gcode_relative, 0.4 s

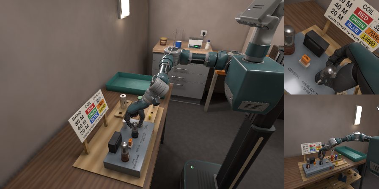R 542 192 141, 0 18 -98, 98 19 3, 22, tips 16 27 124, 24 63 126, 6 65 125, -10 42 56, -22 42 51. Base. Camera 397 721 668, 17 -83 -54, -98 -20 0

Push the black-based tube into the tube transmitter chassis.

G91 G1 X-0.1 Y-0.1 Z2.4 A0.0 B0.0 C0.0 S25.4
M100 (thumb) -0.8 -14.2 3.2
M100 (index) 0.9 10.4 2.4
M100 (middle) 0.1 7.1 1.9
